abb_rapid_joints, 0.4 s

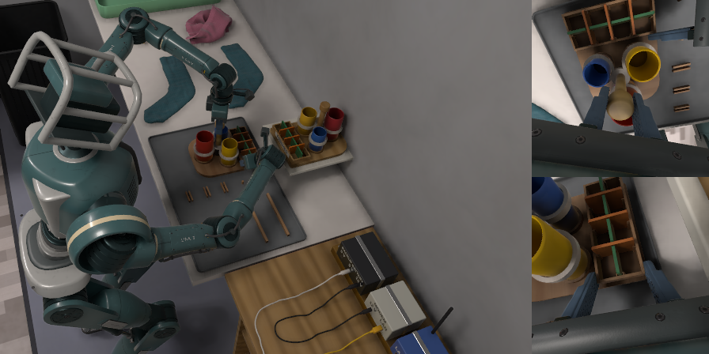R joints 61 -5 -56 49 -107 68 -50, 558 135 38, 2 62 -79, 100 -3 0, 63. L joints 112 45 -114 102 -77 80 26, 465 217 149, 0 1 -100, -44 -90 -1, 31. Torso joints 336. Base. Camera 28 -872 1369, 32 54 -78, 92 -38 11
T_ROB_R: MoveAbsJ [61.1,-4.8,-55.9,48.8,-106.7,68.4,-50.2], vmax, fine, tool0;
T_ROB_R: g_MoveTo 62.7;
T_ROB_L: MoveAbsJ [111.6,45.2,-113.8,101.6,-76.9,79.6,26.1], vmax, fine, tool0;
T_ROB_L: g_MoveTo 31.1;
Set_torso [336.0];
Set_base [0.0,0.0,0.0];

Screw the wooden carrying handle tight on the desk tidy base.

T_ROB_R: MoveAbsJ [61.1,-4.9,-55.9,48.7,-106.7,68.4,-50.3], vmax, fine, tool0;
T_ROB_R: g_MoveTo 56.8;
T_ROB_L: MoveAbsJ [111.4,45.3,-113.6,101.6,-77.1,79.8,23.2], vmax, fine, tool0;
T_ROB_L: g_MoveTo 26.1;
Set_base [-0.1,0.0,0.0];
